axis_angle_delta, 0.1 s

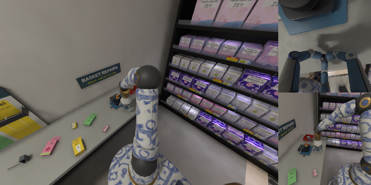R 432 -198 20, 1 -1 -100, -66 -75 0, 12, tips 0 -16 132, 10 6 132, -12 7 132. Base. Camera 0 91 651, 53 -53 -66, -71 -71 0

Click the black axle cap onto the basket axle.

position: 0.3 0.0 4.5; gripper: 0.0; thumb: 0.0 0.3 -0.2; index: -0.4 -0.2 -0.2; middle: 0.5 -0.2 -0.3
base: 0.0 0.0 0.0
